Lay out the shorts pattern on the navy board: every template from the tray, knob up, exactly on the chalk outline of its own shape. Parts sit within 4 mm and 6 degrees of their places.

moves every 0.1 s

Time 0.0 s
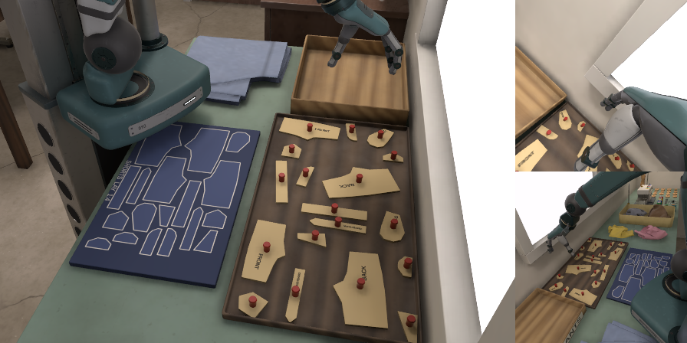C542 R551629473500600501599500487096t515488623i524605624m506606625e441541482

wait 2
Ri501500500
Ri502500500m501500500
Rm502500500
Rm502500500
hold
Ri501500500
hold
Rt500501500i500499500m500499500
Rt500511501i500485501m500488500
R501500500t500512501i500485501
R502500501t500515501i500487500m500488500
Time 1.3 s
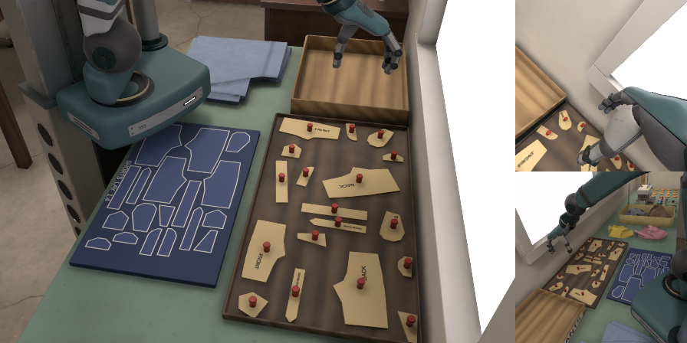C542 R551629473500600501599500487080t515499624i524591625m506596625e441541482

R502501502500499501500t500513500i500489500m500488500
R503502502t500512500i500488500m500488500
R504503502500499501500t500512500i500488500m500488500
R505504503500499502500t500511500i500488500m500488500
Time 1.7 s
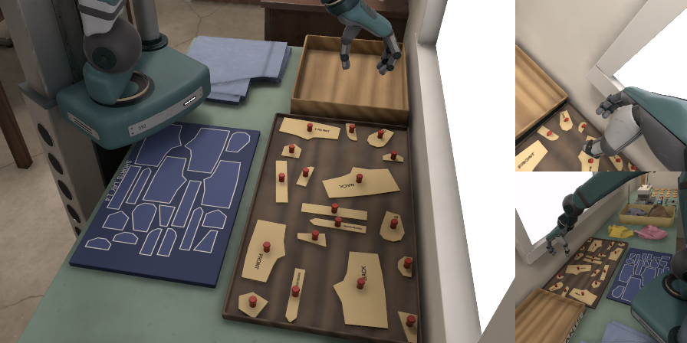C542 R552630473498600501599502488051t515513625i524577625m506581625e443541482

R504505503t500510500i500488500m500488500
R504506503500500501500t500509500i500488500m500488500
R504506502500500501500t500509500i500495500m500488500
R504508502500499501500t500510500i500494500m500495500
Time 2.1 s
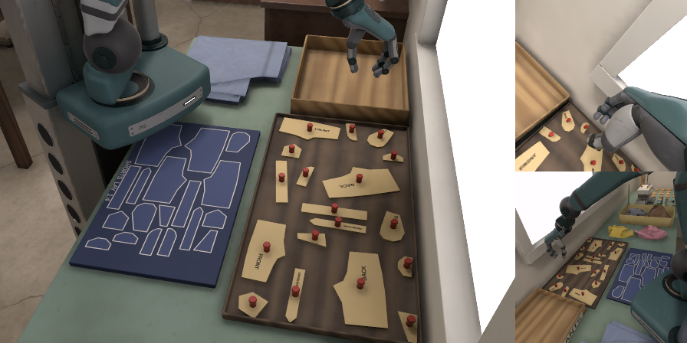C542 R554632475496600501599504489026t515525625i524566626m506566626e446542482

R504509503500499502500t500504500m500494500
R504509503t500504500
R504510503500499501500t500503499i500498499m500497499
R504511502500499501500t501510498i499495499m500496498
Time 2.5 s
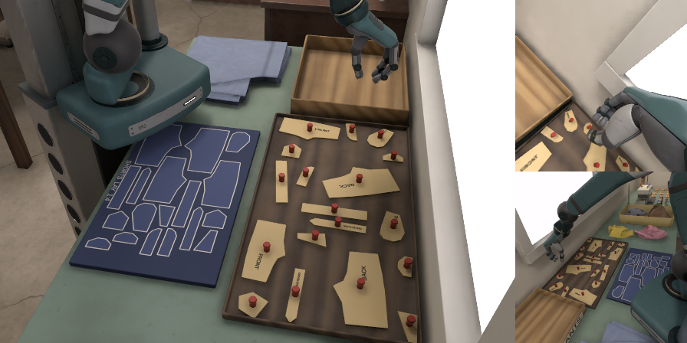C542 R556636476494600501599506491016t515530624i524561625m506562625e450543481

R504512502500499501500t500503499i500499499m500498499
R504513503500499501500t500505498i500498499m500497499
R504513503500500502500t499497501i501503501m500502501
R504514503500500502500
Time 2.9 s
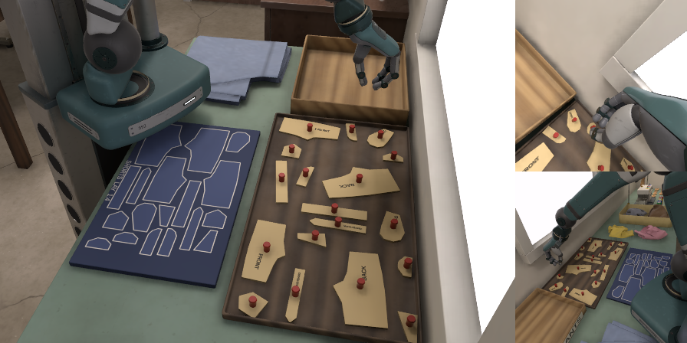C542 R557642477492600501599509491012t515534623i524561625m506561625e455545481

R505515503500499501500
R504516503500499501500i500501500
R504516503
R504517502500499501500
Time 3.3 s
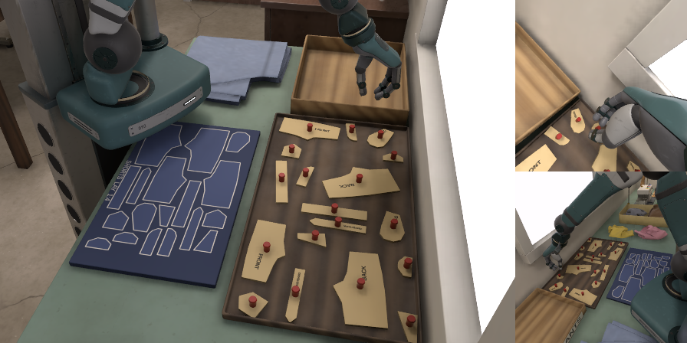C542 R559649478490599501599510493016t515531624i524562625m506562625e460547481

R504517502500499502500
R504518503
R504518503500500501500
R504519502500499501500
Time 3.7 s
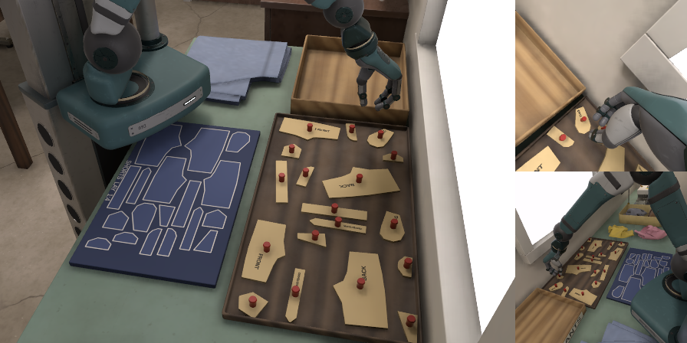C542 R561657479488599501599512494016t515531624i524562625m506562625e466550481

R504518502500499501500
R503516502
R502512502500500501500
R501507501
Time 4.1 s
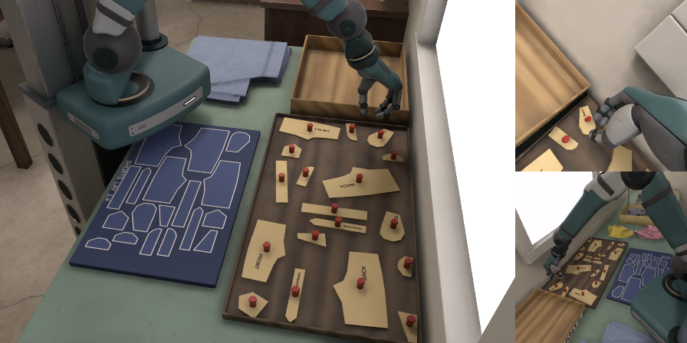C542 R562663480486599501599514494016t515531624i524562625m506562625e471552481

R501504500
R500502500
hold
hold
R501501500
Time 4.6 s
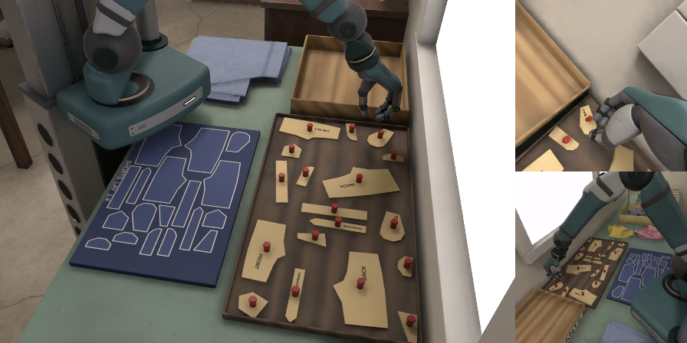C542 R562663480486599501599514494016t515531624i524562625m506562625e471553481

R507508501
R513517501
R517522501500499500500
R516521501
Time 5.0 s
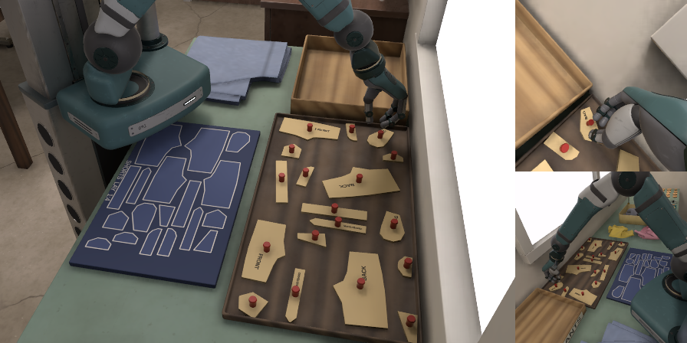C542 R567669480486599501599514495016t515531624i524562625m506562625e477557481

R509519501
R503516500
R500512500
R500509500
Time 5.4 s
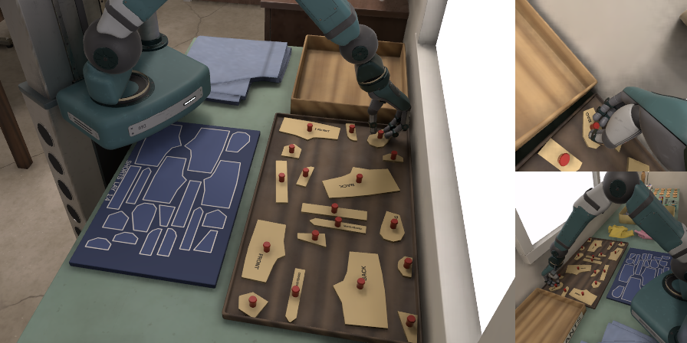C542 R569676480486599501599514495016t515531624i524562625m506562625e482561481

hold
hold
Rt500505500i500496500m500495500
hold
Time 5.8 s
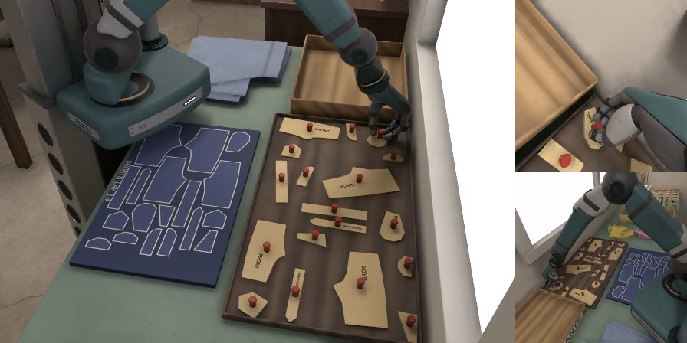C542 R569677480486599501599514495011t515533624i524560625m506560625e483562481

Rt500505500i500495500m500495500
Rt500499500i500495500m500495500
Ri500495500m501500500
Rt500502500i500501500
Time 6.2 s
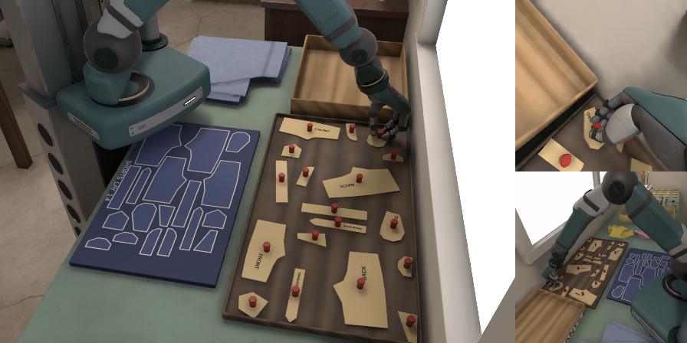C542 R569677480486599501599514495008t515533625i524555626m507557625e483562481

Rm500501499
Rt501504499
Ri499500500m500499500
hold
Rt500502500i500499500
hold
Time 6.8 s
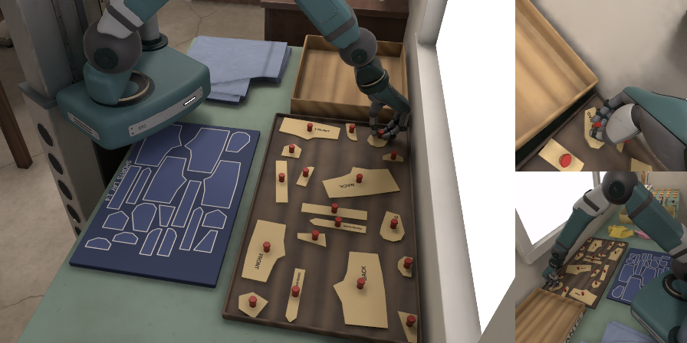C542 R569677481486599501599514495007t515535624i523557625m507558625e483562481

R500497500
R500491500
R500481500t500502499
R499474499501501500500
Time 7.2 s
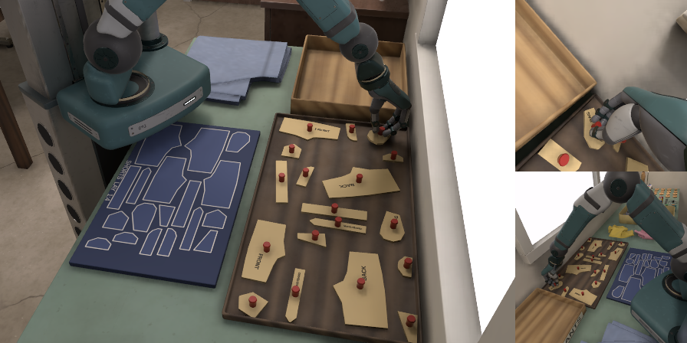C542 R569674481486599501599514495006t515536625i524557626m507558626e481560481

R492473498503506500500
R484477497506513500500
R475485496511521500500
R468493494514528501500
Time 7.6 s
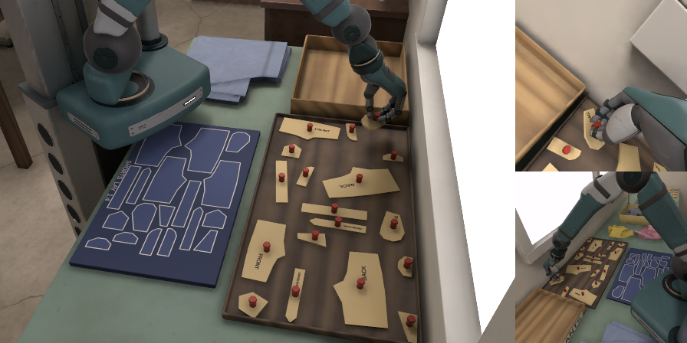C542 R563664480488599512597515479006t515536624i524557626m507558626e472553481

R462497493516532504500
R460498493516534506500
R460499493516535508500
R460499493515536511500
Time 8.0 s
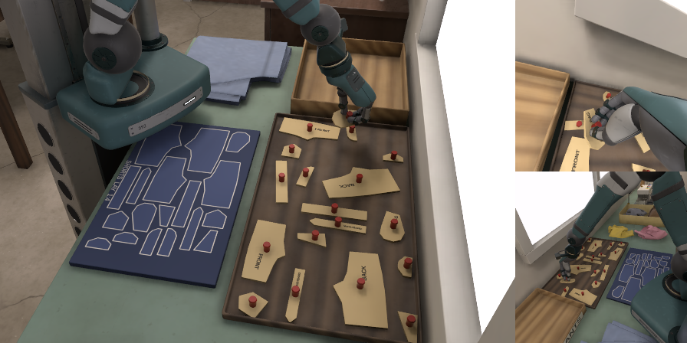C542 R547663479494592539575530441006t515536624i524557626m507558626e461548480

R460499494514536514500
R459498494512536517500
R460496494510536519500
R460495494508537521500
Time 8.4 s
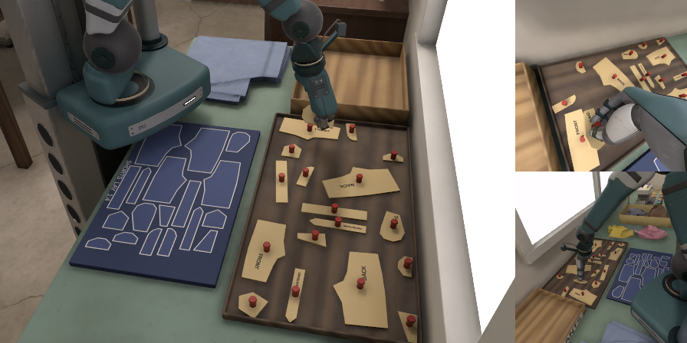C542 R530662477501582557526555420006t515536624i524557626m507558626e454544479

R460496495506537524500
R460496496503537525500
R461497497500536525500m500498499
R461499498498536525500
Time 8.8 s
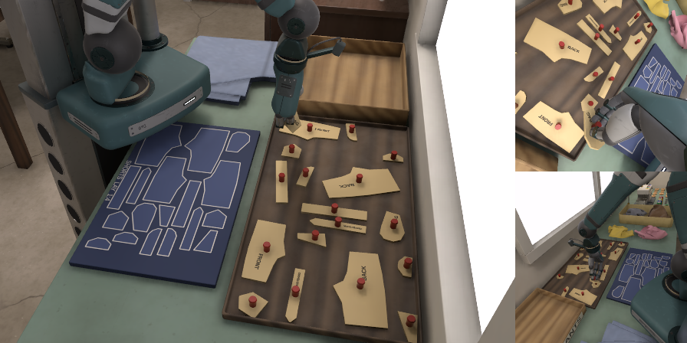C542 R513660475506580559464557426006t515536624i524557626m507558625e451543479

R461501499495535524500
R462502499492533522500
R463504500490530519500
R466505500489527516500
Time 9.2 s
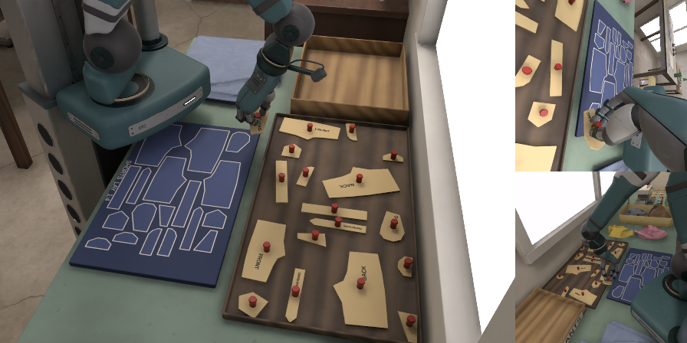C542 R497661474507588547418532452006t515536624i524557626m507557625e451544479

R474505500490521512500
R482504500493514507500
R488503501496508504500
R494502501498504502500
